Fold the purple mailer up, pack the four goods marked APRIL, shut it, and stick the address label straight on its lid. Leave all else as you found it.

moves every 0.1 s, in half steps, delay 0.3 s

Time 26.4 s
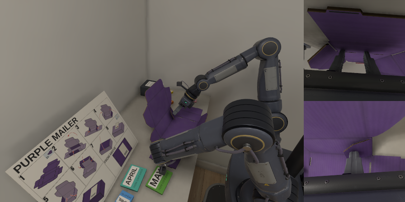C533 R529648441445584497532524592000e627557441 L527656388538562568413500549042e548562317

R524492541473490491500
R525482526480494495500
R533468510490496497500
R550454498
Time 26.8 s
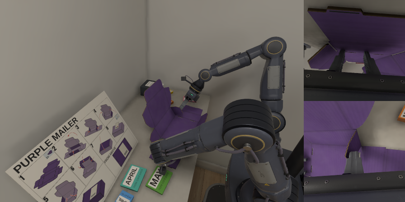C533 R539645448449584483529536589000e636558446 L527656388538562568413500549042e548562317

R564452494500500496500
R583468486499502488500
R600486479496502480500
R606506468496502480500
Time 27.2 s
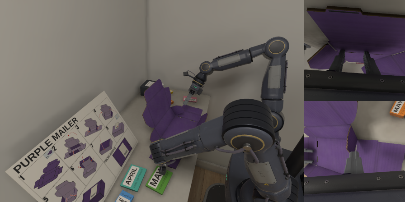C533 R546639451452583473527544586000e642557445 L527656388538562568413500549042e548562317

R607518460496502480500
R589526462497500483500
R560532470497500487500
R531546478
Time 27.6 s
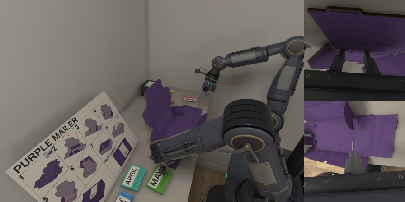C533 R566635447461588472533542585000e655554434 L527656388538562568413500549042e548562317

R506556488500500496500
R493560492
R484552496
R474524507
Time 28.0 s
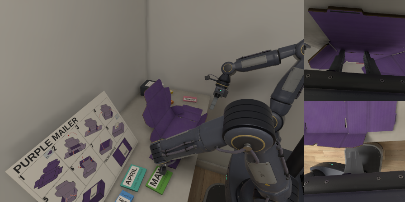C533 R580642440468590471537540584000e662554428 L528656388538562568413500549042e548562317

R460494518500500496500
R449482517499500493500
R445482511500500491500
R445484494500500491500
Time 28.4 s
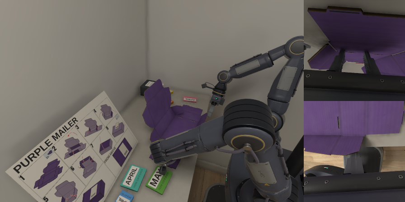C533 R577652440470591470537540584000e655554435 L527656388538562568413500549042e548562317

R446486477503502490500
R455490461503502490500
R464492451503500490500
R481500445503500490500
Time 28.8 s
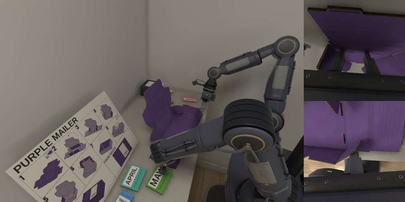C533 R566649442476592470540538584000e645556442 L527656388538562568413500549042e548562317

R494506441502500492500
R507508450500500496500
R514508462
R510504480
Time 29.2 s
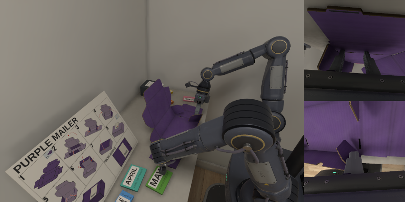C533 R558647432483595472543532584000e637557444 L527656388538562568413500549042e548562317

R502500496
R494496521
R490490542499500502500
R496490556498500508500
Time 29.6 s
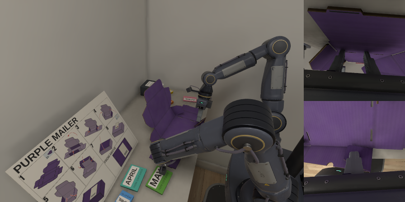C533 R560649424485595473544531584000e637556442 L527656388538562568413500549042e548562317

R510494561497500510500
R520498550497500510500
R520502535498500508500
R513502518
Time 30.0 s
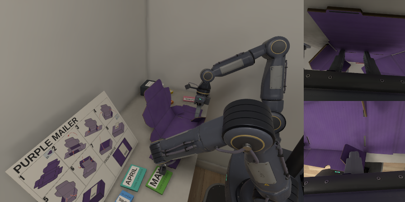C533 R558647432483594472543533584000e638557443 L527656388538562568413500549042e548562317

hold
hold
hold
hold
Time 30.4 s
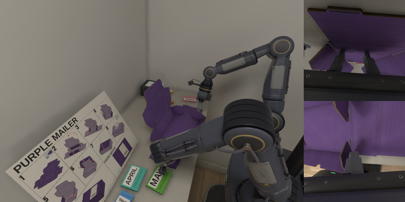C533 R562648440478593470541537583000e642556443 L527656388538562568413500549042e548562317

R500476500502500501540
R500450500502498501540
R499434497502496501540
R497434496502490501540
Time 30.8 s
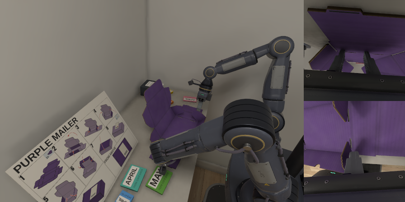C533 R562648440478593470541536583000e642556443 L527656388538562568413500549042e548562317

R496450498504480500540
R491472500509466500540
R487492500513448500540
R484504501517436502540
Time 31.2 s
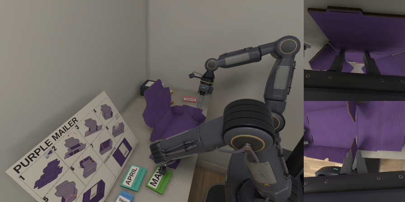C533 R562635440478593471538536585016e646555440 L527656388538562568413500549042e548562317

R482506500521428504540e460512527
R480506499521422504537
R480506504521424502500
R479504503521422502500
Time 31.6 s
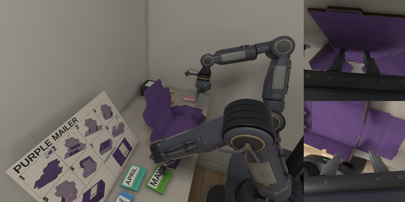C533 R559632441488596474505527596073e641556443 L527656388538562568413500549042e548562317

R479504503521424504500
R479506501521428504500
R481504502516440504500
R486506502513452502500
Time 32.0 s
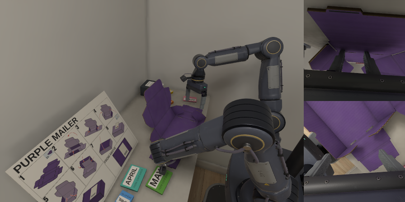C533 R555633441498599485449512585110e632559447 L527656388538562568413500549042e548562317

R489516504509468500500
R489528504506482501500
R492532503502492501500
R495528502
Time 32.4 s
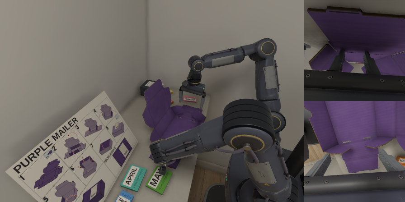C533 R550635442500600498416501554110e627560449 L527656388538562568413500549042e548562317

R497522501
R503520499
R503520499
hold
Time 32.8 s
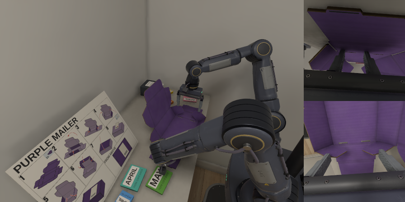C533 R548641442500600500411500546109e624562450 L527656388538562568413500549042e548562317

R503520499
hold
R503520499500500500460 L501514498495500502460
L504496502495500502460
L508474506496500503460
L506452510496498507500
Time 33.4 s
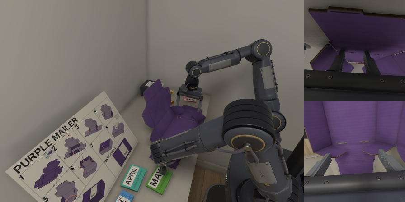C533 R548641443500600500411500546109e623562450 L528656388538562568413500549042e547562317

R505516498 L500448509495496511470
R504514500 L484464505490490520500
R504516500 L466478501485486530500
R504518500499502497500 L450486493479482541500
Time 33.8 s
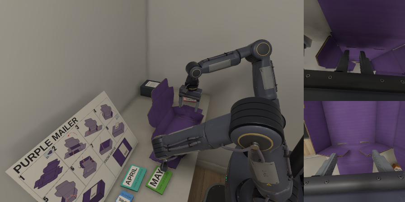C533 R548642442499600501411499546073e624562450 L528651389536565567412499548015e552560315

L436486485477478546500
R504518500 L419484493477478545500
L404480508479480541500
L405482524484484532500
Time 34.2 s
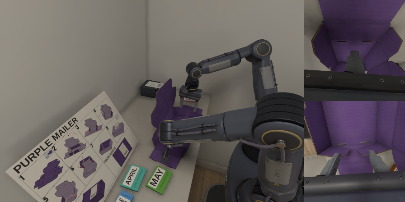C533 R548642442499600501411499546067e623562450 L521646389514578561410484540000e562555312

L418484530487488525500
L440490526491492518500
L461494519495494511500
L482498509
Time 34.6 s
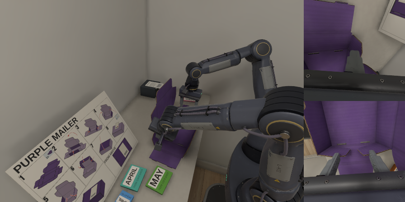C533 R548642442499600501411499546067e623562450 L502642391481585549412463531000e564554317

L495500502501500503500
hold
L501498498500500500500
hold
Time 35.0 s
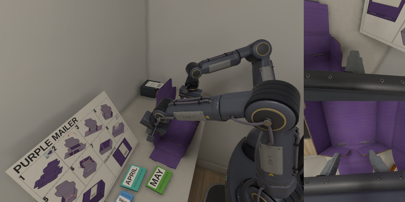C533 R548642442499600501411499546067e623562450 L492640395472585544415457529000e562555324

hold
hold
hold
L502500501
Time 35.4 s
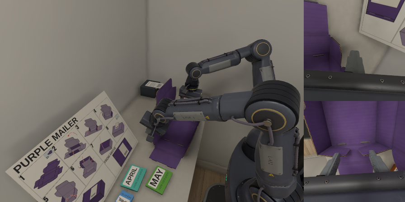C533 R548642442499600501411499546067e623562450 L492640395472585544415457529000e562555324

L502502501
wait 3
L496514504
L491530509
L490540511
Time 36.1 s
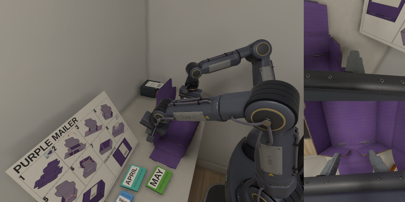C533 R548642442499600501411499546067e623562450 L492641395472585544415457529000e562555324

L495542511498500499500
L501542507
L506534505
L521514490502500501500
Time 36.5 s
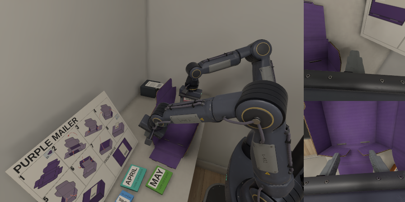C533 R548642442499600501411499546067e623562450 L490647397472585544415457529000e559556327

L537492476503500504500
R505518498499500497500 L548480472504498509500
L552482477504498509500
L555484488504498509500
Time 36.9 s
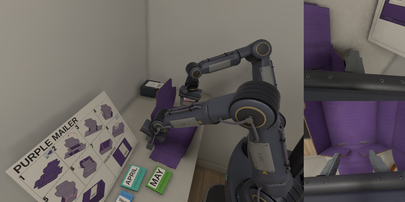C533 R548642442499600501411499546067e623562450 L493653396472585544415456529000e557558329

L555484501503496508500
L557486515501496507500
L553488529501498507500
L543494540500498509500
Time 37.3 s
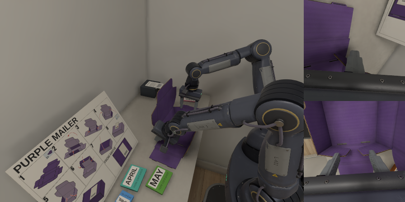C533 R548642442500600501411499546067e623562450 L504649392465581546418450526000e567553321

L533498550498498508500
L516504557498498508500
L500508558500498509500
L491508549
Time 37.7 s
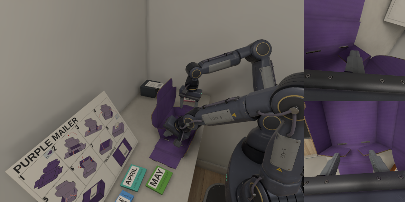C533 R548642442500600501411499546067e623562450 L515647399459579546420445524000e577550326

L487508534
L489504517
L499500502
L510494480
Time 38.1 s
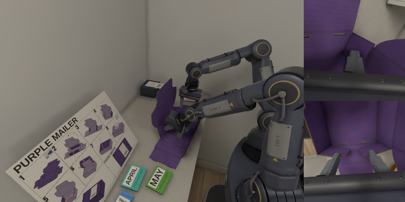C533 R548642442499600501411499546067e623562450 L514649410455577545422441523000e582552340

L518490460501502498500
L509488446500502496500
L497490440500502491500
L486496444500502491500
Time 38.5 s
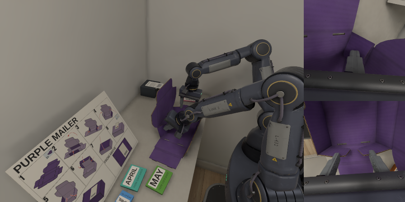C533 R548642442499600501411499546067e623562450 L515648409455577545422441524000e581552340

L481496453502502492500
L496482464
L514466471
L530454472497506501500
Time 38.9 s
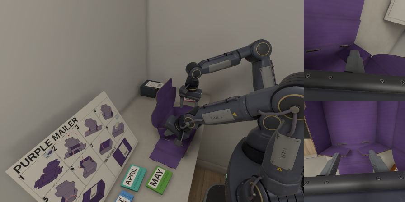C533 R548642442499600501411499546067e623562450 L514647397461579546420446525000e578550326

L535452471496514503500
L532466476495528506500
L528484480491542509500
L526492480487556513500
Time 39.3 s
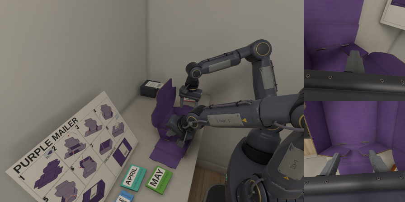C533 R548642442499600501411499546067e623562450 L517639390463580547420446528000e580550313

L530494477485570517500
L532494476484578519500
L535496475484580519500
L539500471485580517500
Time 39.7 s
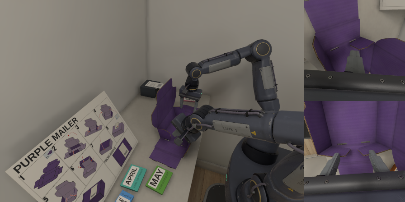C533 R548642442499600501411499546067e623562450 L523635385474581552440444557000e579553299

L543506463484580519500
L544512462485574517500
L544516462486568515500
L536516469488556514500
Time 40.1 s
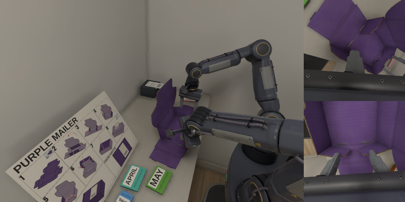C533 R548642442499600501411499546067e623562450 L531635379495585552492447585000e580555293

L526520480492542512500
L515538492495526506500
L507556504496514503500
L501560512497506501500
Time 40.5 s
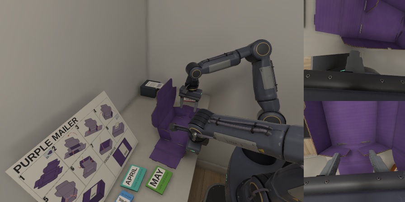C533 R548642442499600501411499546067e623562450 L540638371507590544537457582000e580556289

L494552512
L477526515498500499500e492486574
L462498521496500498500
L457486532495500497500
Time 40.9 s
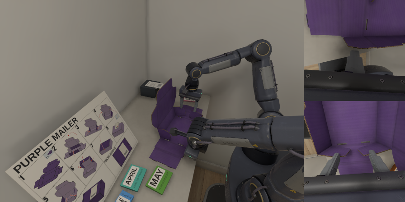C533 R548642442499600501411499546067e623562450 L541650372510591541546460579000e579553299

L460486540495498497500
L471486548495498497500
L485488555492500498500
L502490557492500498500
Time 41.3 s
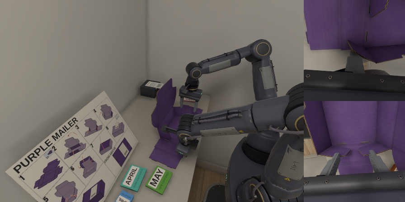C533 R548642442499600501411499546067e623562450 L533650378512592538546461580000e576551315

L519494555492500498500
L535500547492500498500
L545504536492500498500
L545506523
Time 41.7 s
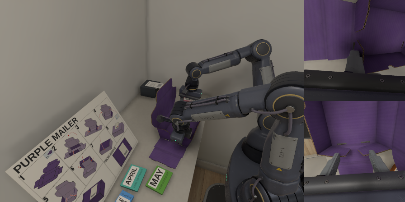C533 R548642442499600501411499546067e623562450 L531648390513594532545466583000e575551328

L536506509e518498505
L521504504e513498502
hold
hold
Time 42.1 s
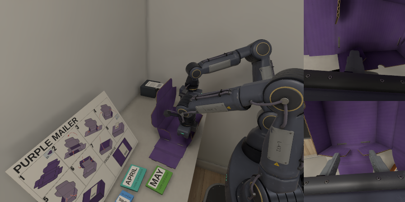C533 R548642442499600501411499546067e623562450 L540649396514595528544469584000e578551334

L501498498
hold
hold
L496498498
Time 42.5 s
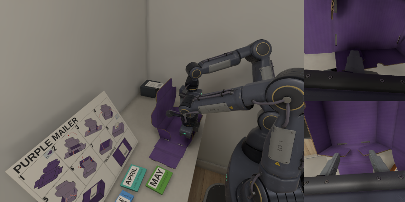C533 R548642442499600501411499546067e623562450 L541650397514595528544469584000e580551334

L479494492
L461492485502498501500
L453494469506498501500
L455496457510500503500
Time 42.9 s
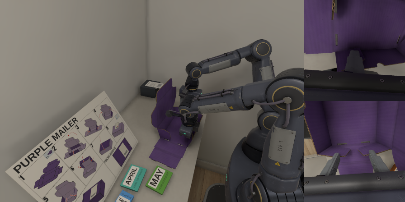C533 R548642442499600501411499546067e623562450 L541649396514595528544469584000e579551334

L469498455510502503500
L484502461
L494502477502500501500
hold
